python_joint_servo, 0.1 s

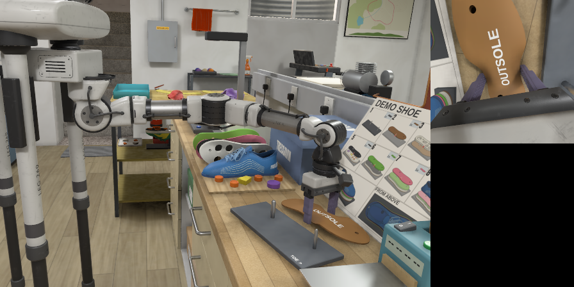R joints -15 92 94 57 -94 -88 16, 889 -153 12, 0 0 -100, -85 -53 0, 76. Torso joints 685. Base. Camera 626 -1043 445, -2 96 -27, 100 4 4
arm.servo_j([-0.266, 1.614, 1.647, 0.996, -1.648, -1.530, 0.287])
arm.gripper.move(0.076)
torso.move(0.685)
base.move(0.000, 0.000, 0.000)

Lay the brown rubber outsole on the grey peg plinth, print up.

arm.servo_j([-0.268, 1.625, 1.640, 1.004, -1.647, -1.539, 0.283])
arm.gripper.move(0.075)
